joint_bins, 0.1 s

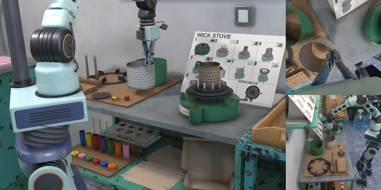R joints -56 39 -24 89 18 55 4, 450 350 1006, 0 0 -100, 39 -92 0, 1. Torso joints 427. Base. Camera -43 -1182 1408, 27 91 -31, 95 -30 -5

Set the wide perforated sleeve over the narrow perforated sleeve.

133 123 127 127 126 133 123 0 128 128 128 128
